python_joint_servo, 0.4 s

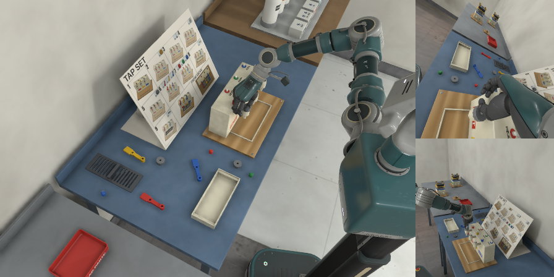R joints 51 102 -81 100 137 -42 -78, 360 -444 981, 0 1 -100, 69 73 1, 13, tips 21 44 118, 24 72 125, 6 73 125, -10 40 65, -21 39 58. Torso joints 800. Base. Camera 470 509 2042, 1 -60 -80, -99 -11 7
arm.servo_j([0.883, 1.786, -1.413, 1.743, 2.398, -0.736, -1.365])
arm.gripper.move(0.013)
arm.move_thumb(0.021, 0.044, 0.118)
arm.move_index(0.024, 0.072, 0.125)
arm.move_middle(0.006, 0.073, 0.125)
arm.move_ring(-0.010, 0.040, 0.065)
arm.move_little(-0.021, 0.039, 0.058)
torso.move(0.800)
base.move(0.000, 0.000, 0.000)

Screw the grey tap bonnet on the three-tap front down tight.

arm.servo_j([0.910, 1.732, -1.413, 1.627, 2.413, -0.925, -1.568])
arm.gripper.move(0.021)
arm.move_thumb(0.015, 0.032, 0.125)
arm.move_index(0.024, 0.067, 0.126)
arm.move_middle(0.006, 0.065, 0.126)
arm.move_ring(-0.010, 0.040, 0.066)
arm.move_little(-0.021, 0.039, 0.059)
base.move(0.000, 0.000, -0.003)
